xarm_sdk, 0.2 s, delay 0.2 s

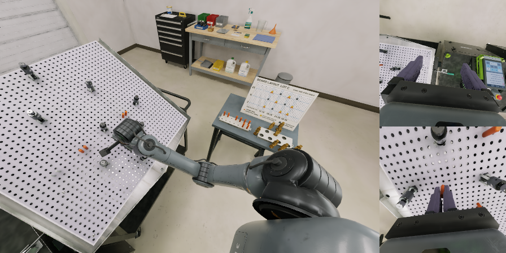R 613 -168 1083, 52 3 -86, 86 3 52, 10. L 384 261 1338, 0 0 -100, 0 100 0, 94. Base. Head -60 52. Camera 198 -65 1611, 31 -53 -79, -86 -51 0
right.set_servo_cartesian([613.3, -168.3, 1083.5, 148.9, -0.6, 92.2])
right.set_gripper_position(94)
left.set_servo_cartesian([383.8, 260.9, 1338.0, 180.0, 0.0, 180.0])
left.set_gripper_position(850)
base.move(0.0, 0.0, 0.0)
head.move(-59.6, 52.3)

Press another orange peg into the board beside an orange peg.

right.set_servo_cartesian([626.0, -169.2, 1064.6, 148.8, -0.2, 91.8])
right.set_gripper_position(0)
left.set_servo_cartesian([383.7, 261.0, 1338.1, 180.0, 0.0, 180.0])
head.move(-59.5, 52.3)
